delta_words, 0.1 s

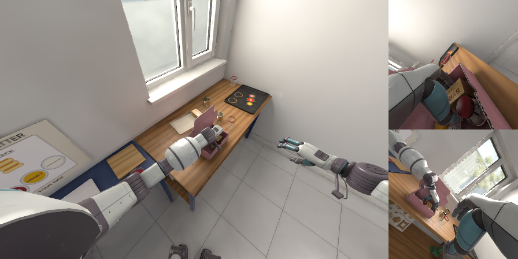R 471 567 349, -13 81 57, -64 -51 57, 74, tips 21 11 153, 30 105 155, 6 105 154. L 148 762 608, -7 94 34, -64 22 -74, 63, tips 20 -13 153, 30 -96 155, 6 -97 155. Base. Head 11 48. Camera 803, 0 75 66, 100 0 0

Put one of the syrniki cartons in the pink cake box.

R right 9 up 5 away 9 tipnear 2 ccw 3 tipright 3 open 1t500500500i500500500m500500500 L up 16 tipaway 0 close 1t500498500i500501500m500498500 B500500500
